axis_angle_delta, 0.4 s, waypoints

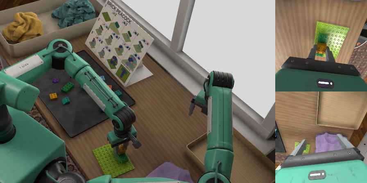R 624 -417 278, -1 0 -100, 0 -100 0, 110. L 433 -172 66, 1 0 -100, -90 43 -1, 31. Camera -204 -578 1225, 60 34 -73, 58 -81 10

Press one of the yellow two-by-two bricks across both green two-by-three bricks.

right position: 0.0 0.1 0.0; rotation: -0.49 -0.87 0.05 0.2
left position: 0.0 0.0 -1.2; gripper: 0.0
